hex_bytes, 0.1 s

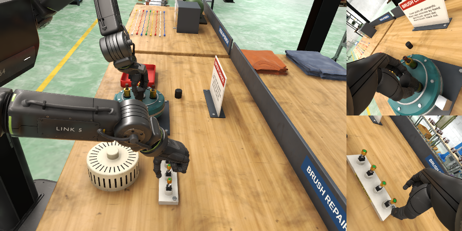R 26 461 439, 0 100 0, 91 0 42, 30, tips 13 10 105, 12 69 105, 5 37 62, -9 33 56, -18 33 50. L -85 419 752, 0 100 0, -42 0 -91, 23, tips 12 -20 104, 20 -56 105, 5 -56 105, -9 -36 47, -18 -35 43. Base. Camera 1435, 4 56 83, 100 -7 0

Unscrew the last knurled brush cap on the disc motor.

7FE8048038008008009E48008008008008008008008008008008008008008008008007FA7FF8087F5875DFA7EB84680D8007D980C8097DC80E800800800800800800800800800
